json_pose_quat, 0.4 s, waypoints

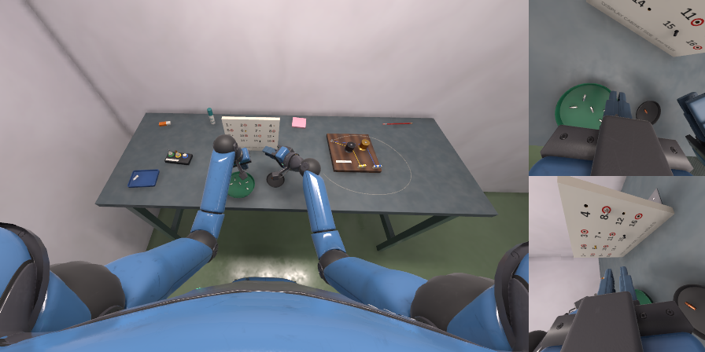R 650 4 124, 65 67 -36, 0 -47 -88, 14. L 607 103 76, 34 -18 -93, 18 -95 25, 4. Camera 101 2 759, 55 2 -83, 3 -100 0
{"right": {"position": [0.650, 0.004, 0.124], "rotation": [0.485, -0.804, 0.178, -0.295], "gripper": 0.014}, "left": {"position": [0.607, 0.103, 0.076], "rotation": [0.108, 0.975, 0.112, 0.160], "gripper": 0.004}}

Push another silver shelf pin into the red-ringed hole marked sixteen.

{"right": {"position": [0.630, 0.048, 0.115], "rotation": [0.486, -0.803, 0.177, -0.295]}, "left": {"position": [0.671, 0.085, 0.102], "rotation": [0.218, 0.963, 0.050, 0.149], "gripper": 0.000}}
